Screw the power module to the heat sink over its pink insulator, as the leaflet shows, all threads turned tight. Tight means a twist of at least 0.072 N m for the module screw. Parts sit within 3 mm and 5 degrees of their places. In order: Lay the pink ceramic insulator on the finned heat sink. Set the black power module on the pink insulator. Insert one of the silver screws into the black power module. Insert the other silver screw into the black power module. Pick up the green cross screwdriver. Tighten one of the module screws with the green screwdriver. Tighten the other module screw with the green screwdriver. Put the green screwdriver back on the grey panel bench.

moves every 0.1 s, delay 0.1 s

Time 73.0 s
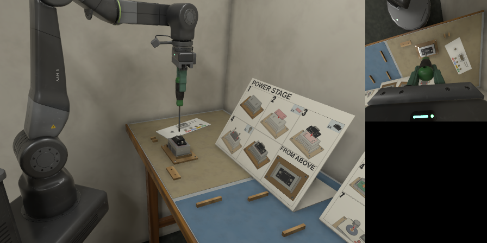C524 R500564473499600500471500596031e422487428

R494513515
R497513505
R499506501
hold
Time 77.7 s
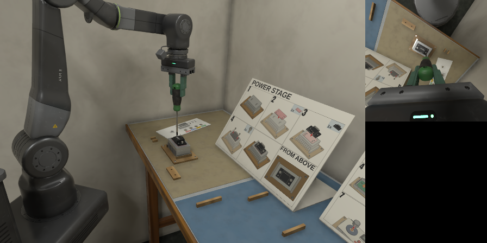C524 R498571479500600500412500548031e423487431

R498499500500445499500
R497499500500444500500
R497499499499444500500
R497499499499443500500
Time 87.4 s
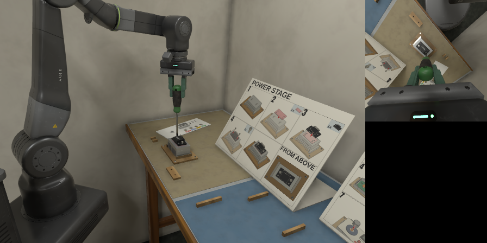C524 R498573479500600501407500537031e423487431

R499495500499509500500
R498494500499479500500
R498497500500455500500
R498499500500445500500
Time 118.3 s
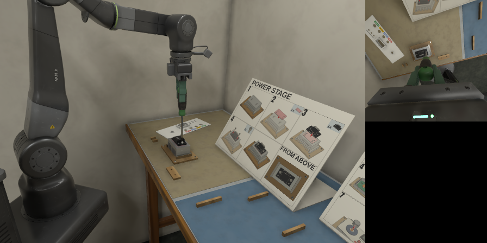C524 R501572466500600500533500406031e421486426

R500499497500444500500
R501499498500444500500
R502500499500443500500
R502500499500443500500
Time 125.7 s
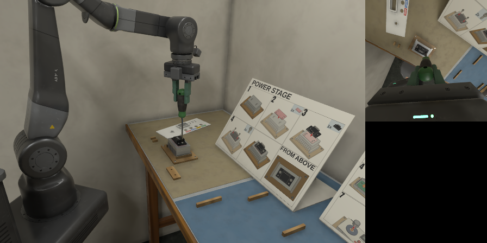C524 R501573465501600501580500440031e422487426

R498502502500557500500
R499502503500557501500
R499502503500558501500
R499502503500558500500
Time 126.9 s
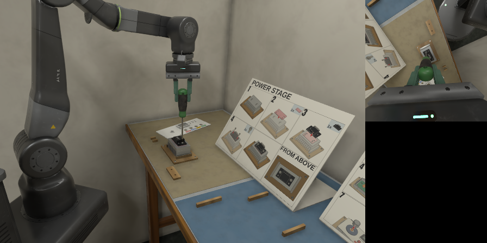C524 R502573468501600500400501507031e423487428

R502501498500553500500
R501498499500534500500
R499495499500509500500
R498495500500478500500
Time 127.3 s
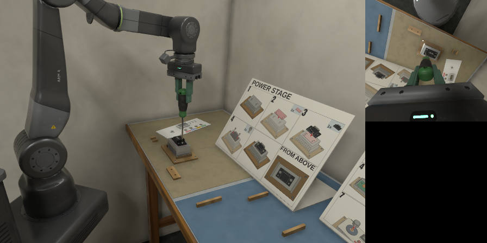C524 R503573468500600500422500563031e424487428

R497497501500455500500
R497499501500446500500
R496499500500444500500
R496499499500444500500
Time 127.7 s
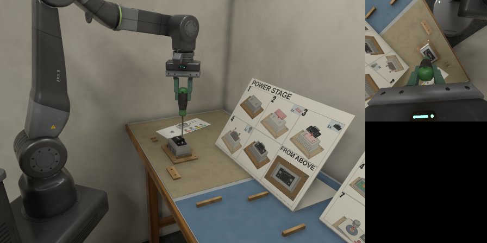C524 R502572468500600500400500502031e423487428

R496499499500444500500
R496499498500443500500
R497499498500443500500
R497499497500444500500
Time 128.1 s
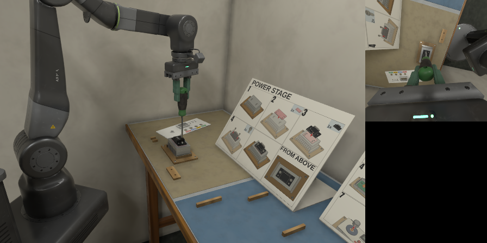C524 R501572467500600500433500426031e422487427

R498500497500444500500
R498500497500443500500
R499499497500443500500
R500499497500444499500
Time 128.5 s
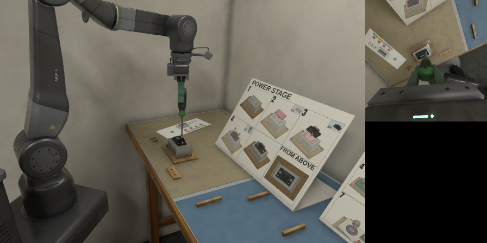C524 R501572466500600500512500401031e422487427

R501499497500444499500
R501499497499443500500
R501499498499443500500
R501500499500443500500
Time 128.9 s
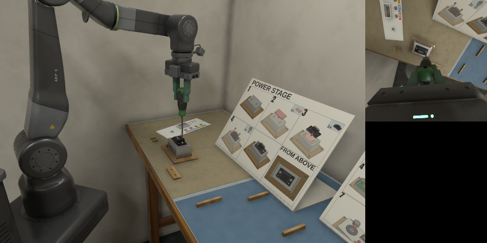C524 R501572465500600500583500444031e422487426

R502499499500444500500
R502499500500444499500
R502499500500443499500
R501499501500443500500
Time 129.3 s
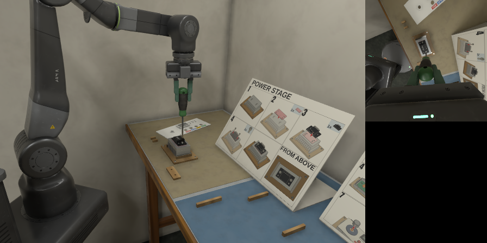C524 R503572465501600500597500526031e422487427

R501500501500447500500
R501503501500467500500
R499506500500493500500
R498504499500522500500
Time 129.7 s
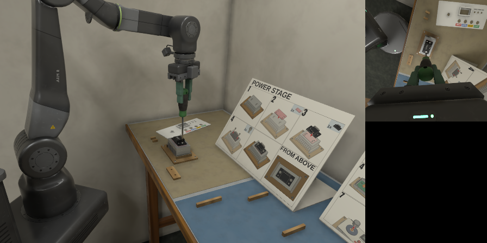C524 R503573465500600500564500576031e423487427

R497502498500545500500
R497502498500555500500
R496502499500557500500
R496502500500558500500
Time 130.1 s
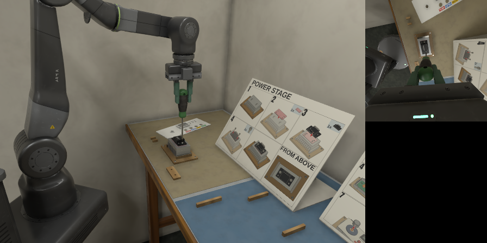C524 R502573465500600501598500522031e423487427

R497502501500558500500
R497502501500557500500
R497502502500557500500
R498502502500558500500
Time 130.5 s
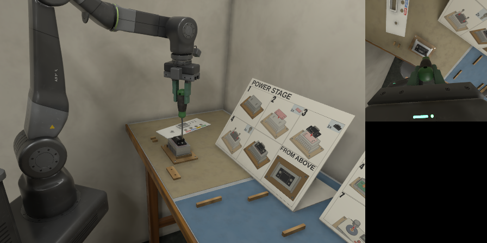C524 R501574465501600501581500441031e422487426

R498502502500558500500
R499502502500558500500
R499502503500558500500
R500502503500558500500
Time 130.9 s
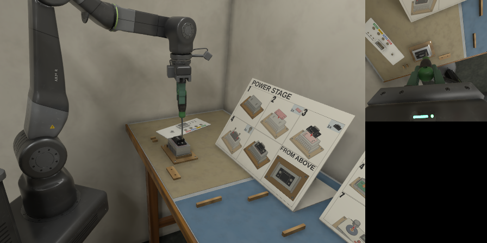C524 R501574466500600501507500400031e422487427

R500502502500557500500
R501502502500557500500
R501502502500558500500
R502502501500558500500
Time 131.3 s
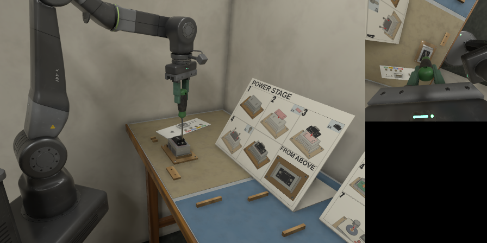C524 R501574468500600500430501429031e422487427

R502502500500558500500
R502502500500558500500
R502502500500557500500
R502502499500557500500
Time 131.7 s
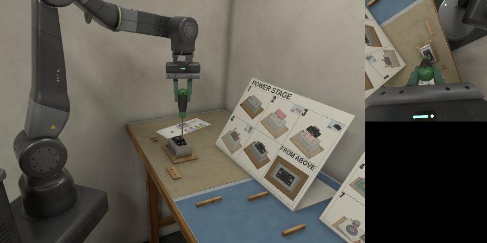C524 R502574468501600500400501507031e423487428

R502502498500554500500
R501502499500534500500
R500502499500513500500
hold
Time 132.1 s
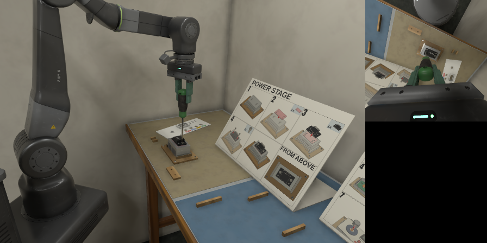C524 R503574468500600500422500563031e424487428

hold
R499498500
R499495500499496500500
R498495501499477500500
R497497502500455500500
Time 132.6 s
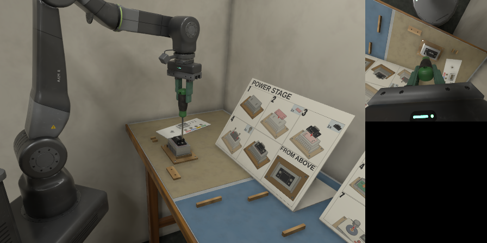C524 R503573468500600500421500562031e424487428

R497499501500445500500
R496499500500444500500
R496499499500444500500
R496499499500444500500
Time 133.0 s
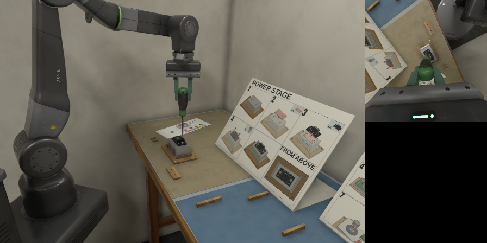C524 R502572468500600500400500491031e423487428

R496499498500444500500
R496499498500443500500
R497499497500443500500
R498500497499444500500
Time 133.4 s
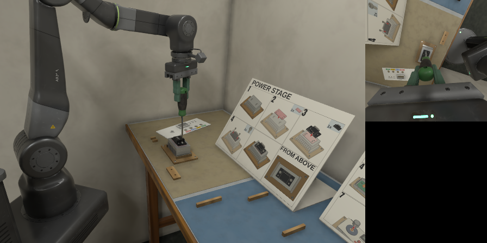C524 R501572468500600500441501419031e422487427

R498500497499444500500
R499499497500443500500
R500499496500443500500
R500499496500443500500
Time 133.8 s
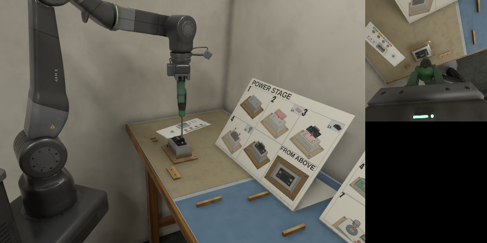C524 R501572466500600500523500403031e421486426

R501499497500444500500
R502499498500444500500
R502500499499443500500
R502499499500443499500
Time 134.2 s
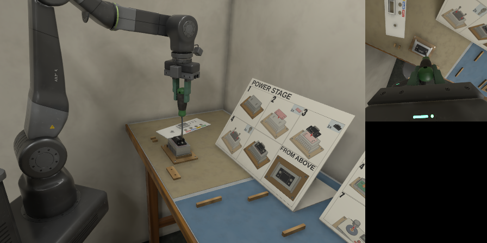C524 R501572465500600500588500453031e422487426

R502499499500443499500
R502499500500444500500
R502500501500444500500
R501500501500447500500
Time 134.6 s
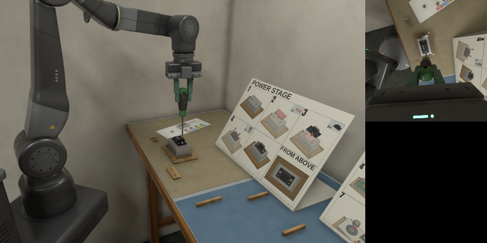C524 R503572465500600500593500536031e423487427

R500502501500467500500
R499505500500492500500
R498505499500522499500
R497502498500545500500
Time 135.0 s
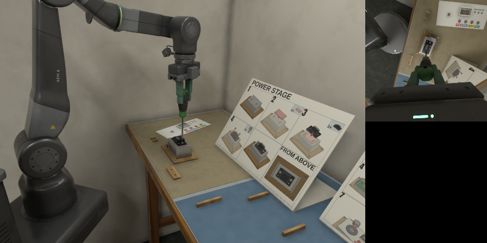C524 R503574465500600500565500576031e423487427

R497502498500555500500
R496502499500557500500
R496502500499558500500
R496502501499558500500
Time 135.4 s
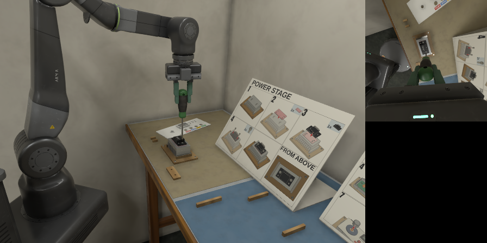C524 R502574465501600501599499511031e422487426

R496502501500558500500
R497502501500557500500
R498502502500557501500
R498502502500558501500
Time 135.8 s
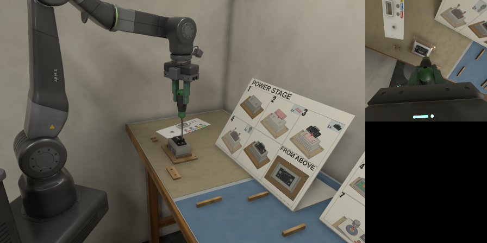C524 R501574465501600501574500432031e421486426

R498502503500558500500
R498502503500558500500
R500502503500558500500
R501502502500557501500
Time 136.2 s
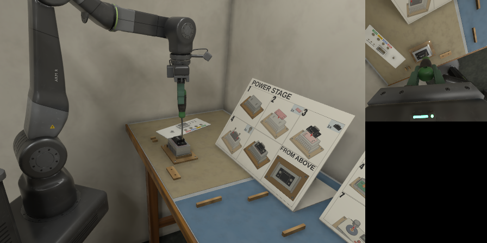C524 R500574467501600500497500400031e421487427

R501502502500557501500
R501502502500558500500
R501502502500558500500
R502502501500558500500
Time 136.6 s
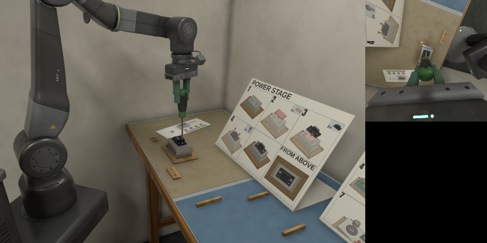C524 R501574468500600500422501437031e422487428

R502502500500558500500
R503502499500557500500
R502502499500557500500
R502501498500554500500
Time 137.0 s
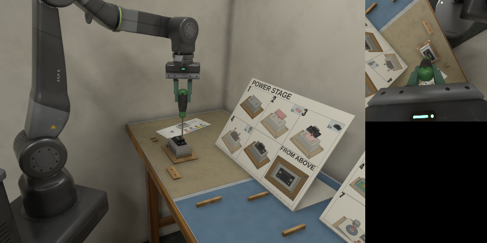C524 R503574468500600500401500517031e424487428

R501498499500534500500
R500495499500509500500
R498495500500479500500
R496497501500455500500
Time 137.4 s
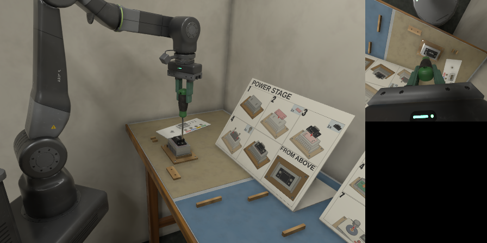C524 R503573468500600500421500562031e424487428

R496499501500445500500
R496499500500444500500
R496499500500444500500
R496499499500444500500
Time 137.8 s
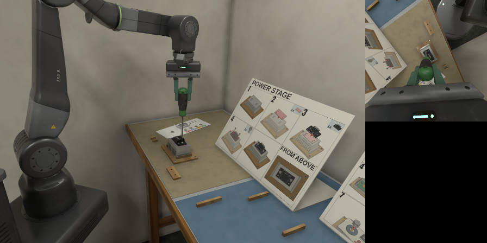C524 R502573468500600500400500491031e423487428

R496499498500444500500
R496499498500443500500
R497499497500443500500
R498499497500444500500
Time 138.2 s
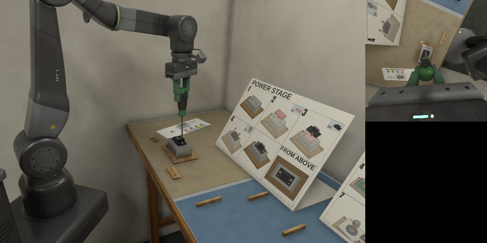C524 R501572468500600500441500419031e422487427

R498499497500444500500
R499500496500443500500
R500500496500443500500
R500499497500444499500
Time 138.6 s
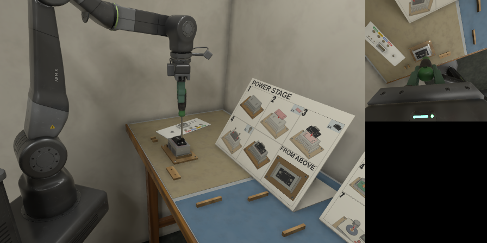C524 R500573466500600500523500403031e421486426

R501499498500444499500
R501499498499443500500
R502499498499443500500
R502499499500443500500
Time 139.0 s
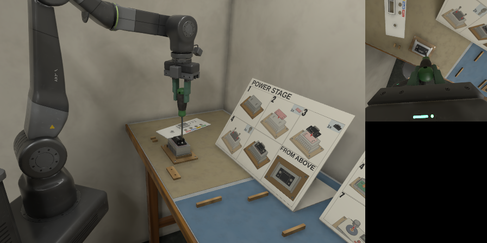C524 R501572465500600500588500453031e422487426

R502499499500443500500
R502500500500444500500
R502500501500444500500
R502499501500447499500
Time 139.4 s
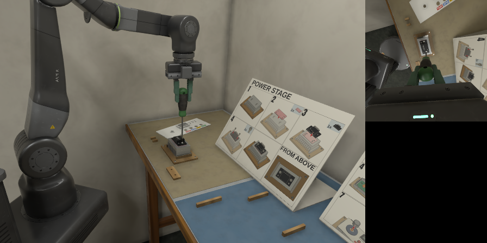C524 R503573465500600500593500536031e423487427

R501499501500467499500
R499499500500489500500
R499499500500498500500
hold
